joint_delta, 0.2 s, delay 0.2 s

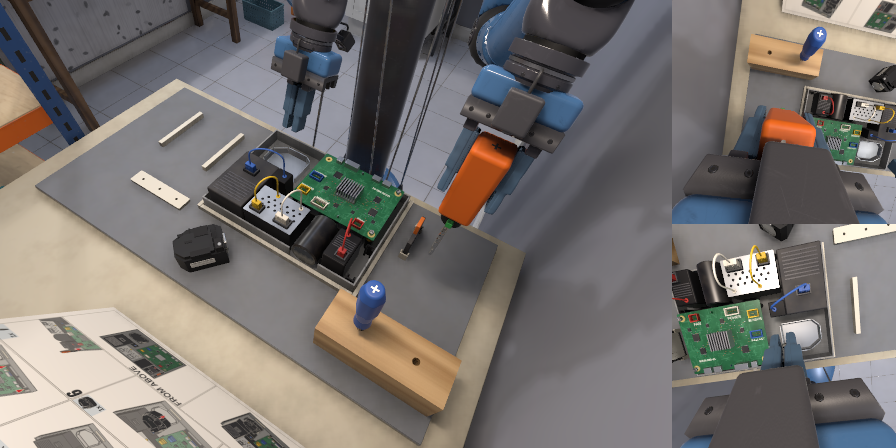R joints -32 1 118 -14 -103 37, 444 -49 155, 34 -7 -94, -17 -99 1, 8. L joints 5 19 115 6 -110 -12, 578 234 266, 41 -7 -91, -18 -98 0, 46. Torso joints 804. Camera 888 158 564, -55 -13 -82, -35 93 9

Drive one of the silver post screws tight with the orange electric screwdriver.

R396491422483556623492 L500500501500499500490
